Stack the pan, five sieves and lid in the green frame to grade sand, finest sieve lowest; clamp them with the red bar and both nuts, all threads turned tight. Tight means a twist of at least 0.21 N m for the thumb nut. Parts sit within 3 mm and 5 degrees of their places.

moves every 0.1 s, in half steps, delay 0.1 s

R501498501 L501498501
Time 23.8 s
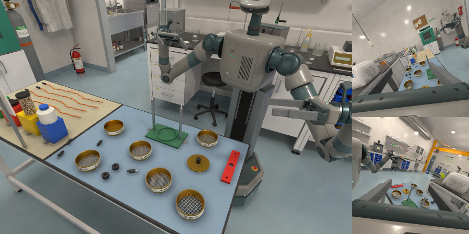C535 R501582537530512405407482468128e488656615 L581589397404508528529527592128e677654414

R501496501 L501496501
R501488501e500490500 L501488501e500488500
R501476501e501478499 L501476501e500476500
R503462503e501464499 L503460503e499462501
R503450503e499452499 L503448503e499452499
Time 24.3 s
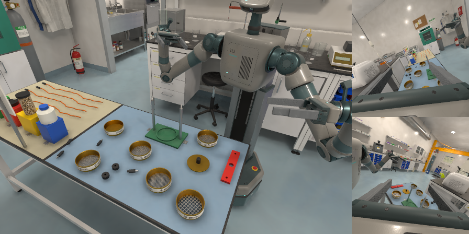C535 R501580537530512405407483468128e488655615 L581588397404508528529527592128e677652414

R503438503e491440502 L503436503e499442493
R501434501e490436504 L501436501e500440492
R500438503e494440503 L501440501e500442494
R500444503e500446500 L501444501e499446499
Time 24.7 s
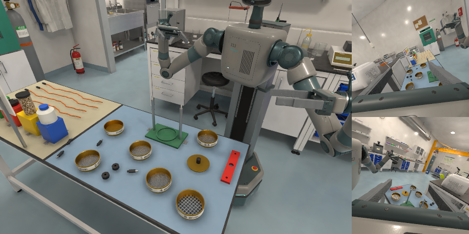C535 R501571537530512405407483468128e487646615 L581578397404508528529527592128e677644413

R501444501e501448499 L501444501e500446500
R501444501e501446499 L501442501e499444499
R501442501e499444499 L501442501e499444499
R501446501e501448499 L501444501e499446501
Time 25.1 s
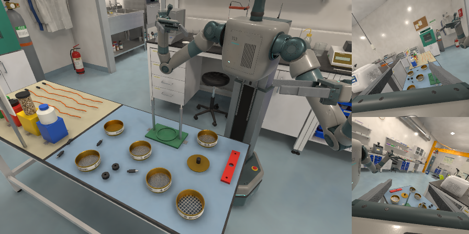C535 R501561537530512405407483468128e487636615 L581569397404508528529527592128e677634413

R503446503e501448499 L503444503e499446501
R503446503e501448499 L503444503e499446501
R503444503e500446497 L503444503e500446500
R501444501e500446497 L501444501e500446500
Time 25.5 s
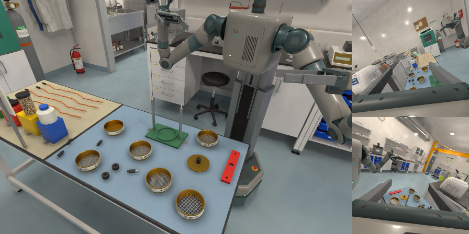C535 R501552537530512405407483468128e487627615 L581560397404508528529527592128e677625413

R501444501e499446499 L501444501e500444500
R501444501e500446500 L501444501e499446499
R501444501e500446500 L501444501e499446499
R503444503e500446500 L501444501e497446500
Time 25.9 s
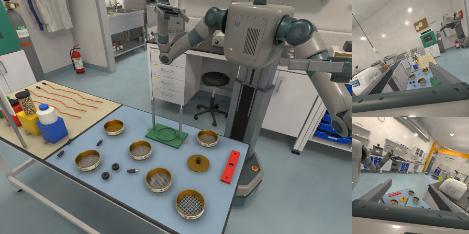C535 R501543537530512405407483468128e487618615 L581551397404508528529527592128e677616413

R503446503e501448499 L501446501e499446501
R503452503e507454496 L501452504e498452504
R501462501e510464493 L501462504e498460507
R501476501e509478495 L503474503e498474507
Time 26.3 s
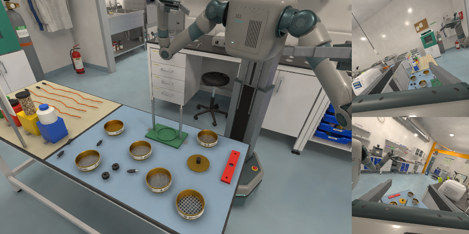C535 R501535537530512405407483468128e487609615 L581542397404508528529527592128e677607413

hold
hold
hold
hold
B501495507
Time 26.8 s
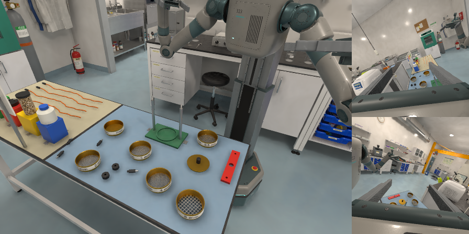C535 R501532537530512405407483468128e489607615 L581539397404508528529527592128e677604414

B502486518
L498498504 B504476531
B506467543
B508459554
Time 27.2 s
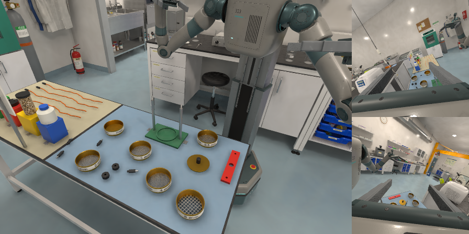C535 R498531534534513407408482464128e481607612 L585540398403507524525527593128e679604421

B509452564
B511447571
B512443576
B513441578
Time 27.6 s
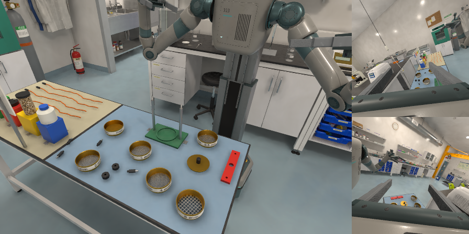C535 R485532525550512414416483448128e455607598 L595539407400508506508527596128e684604445

B513441579
B512443577
B511446573
B510450567
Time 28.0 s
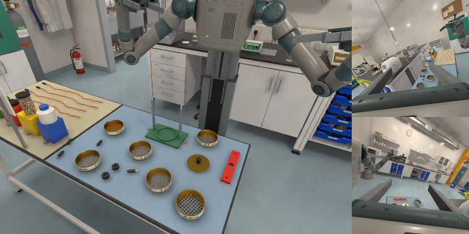C535 R471532510569512428430483431128e427607574 L605539420402508484486527595128e684604477

B509456558
B507465547
B505474535
B502483523
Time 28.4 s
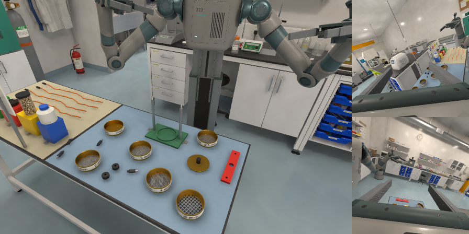C535 R463532497580512441443483420128e409606552 L611539431406508467470527591128e679604501

hold
hold
hold
hold
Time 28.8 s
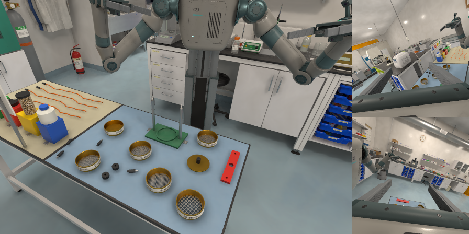C535 R463532494582512444447483417128e405606547 L613539434407508463466527590128e677604507

hold
hold
hold
hold
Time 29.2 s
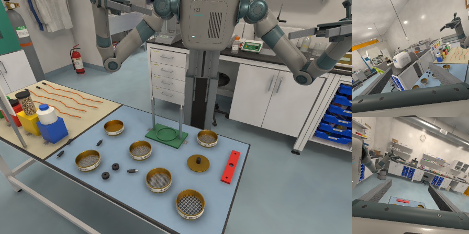C535 R463532493582512444446483417128e405607547 L613540433407508463466527590128e677604507

hold
hold
hold
hold
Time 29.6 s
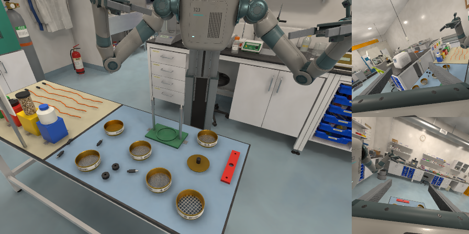C535 R463532494582512444446483417128e405606547 L613539434407508463466527590128e677604507

hold
R501498504
R504496504499498499500e500502503
R510492505496494496500e501504507
R515488505493490493500e504506513
R520484506491488490500e505508517
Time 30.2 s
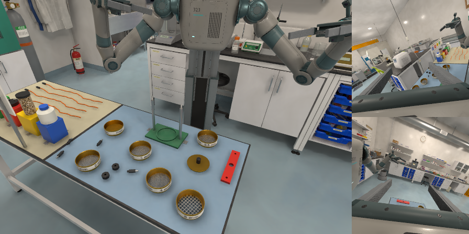C535 R464531494583511446448482417128e405607548 L613539434407508463466527590128e677604507

R522480507488486487500e508510523
R522476507485484484500e507514529
R524470505483484478500e509514533
R520466504483484472500e510516537
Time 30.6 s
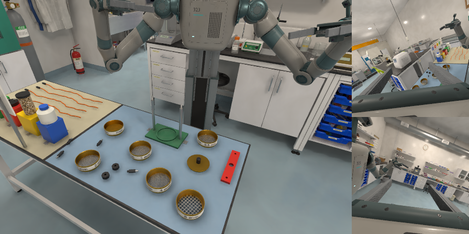C535 R468528494588501452453480414128e406608551 L613539434407508463466527590128e677604507

R516460499482488468500e512516543
R506458492482490462500e512516549
R496458484483496458500e515516554
R483462472485502454500e516516559
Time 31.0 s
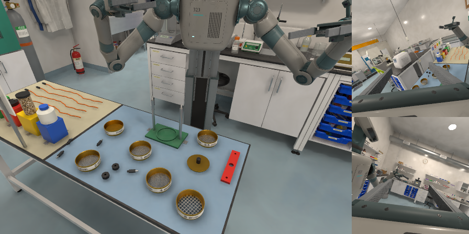C535 R470522494589480460456480412128e407610558 L613539434407508463466527590128e677604506

R469468460488510451500e516514562
R453480446494518449500e517514566
R439496431498526448500e517510569
R426518416506534448500e518508573
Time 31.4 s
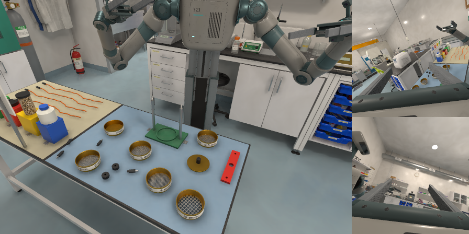C535 R465517486578454458447488416128e410613568 L613540434407508463466527590128e677604507

R413546406515542451500e518504576
R405578397525548456500e517500577
R401614395534554460500e518496579
R399652400544558468500e518492581
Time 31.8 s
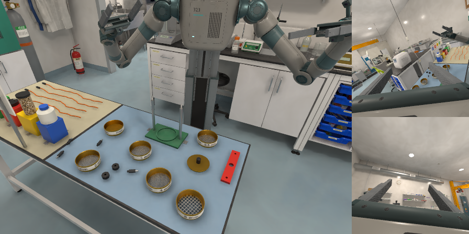C535 R451525470551440438429511431128e413614580 L613539434407508463466527590128e677604507

R403688410553560475500e518490581
R411722427564558484500
R421750450571554492500
R434766476578548499500e511478571
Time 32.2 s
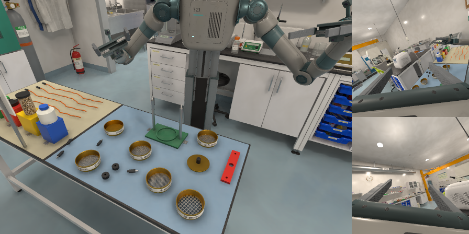C535 R435556455518459411414538465128e416613593 L613539434407508463466527590128e677604507

R445764499578544505500e509478560
R455750517577538510500e502478544
R463730531573532514500e500482530
R470710544570524517500e498486521
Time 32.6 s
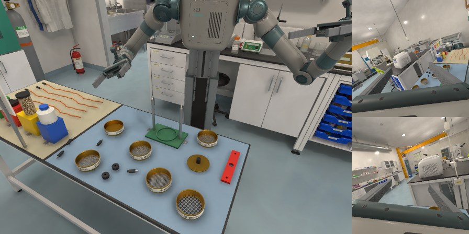C535 R426599454494500400409542506128e419610604 L613539434407508463466527590128e677604506

R476694554566518518500e497490514
R483676564563514518500e497490511
R489660570560510518500e497492508
R495642575557508515500e497492506
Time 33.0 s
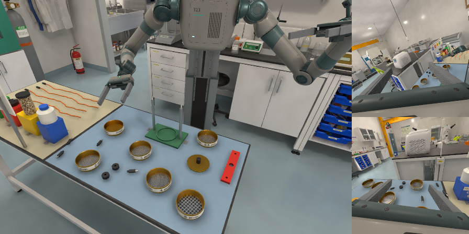C535 R422631462481535408408525529128e420609608 L613539434407508463466527590128e677604506

R500622574552504512500e497494506
R501602569545502510500e497494506
R502584564538500509500e497496506
R502568555531500507500
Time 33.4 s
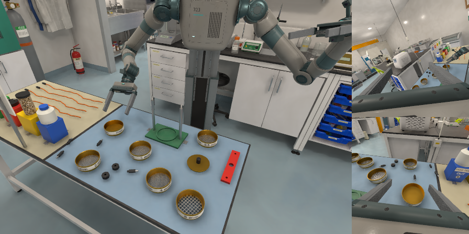C535 R422652474475558422407508536128e420608609 L613539434407508463466527590128e677604506

R502550544524500505500
R502532528515500505500
R501516516
hold
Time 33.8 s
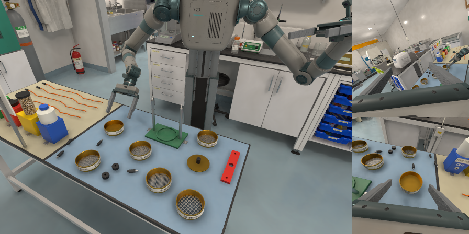C535 R422660481473566430407500536128e419607610 L613539434407508463466527590128e677604506

R498500504501500499500
hold
hold
hold
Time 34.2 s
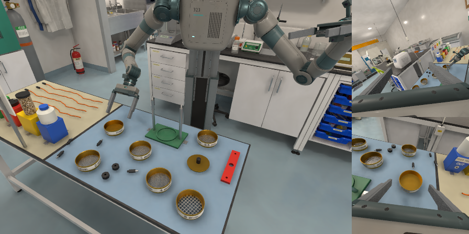C535 R422660481473567431407500536128e419607610 L613539434407508463466527590128e677604506

hold
hold
R500498503
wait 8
R495510488
R488524475e508520476
R482538462
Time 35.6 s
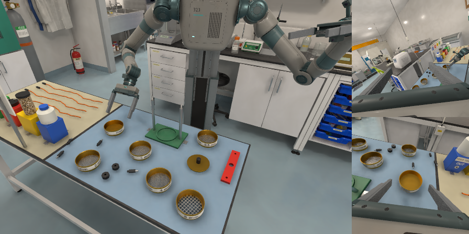C535 R422661481473567431407500536128e419607610 L613539434407508463466527590128e677604506

R482544457
R481544455
R482542457
R483538461
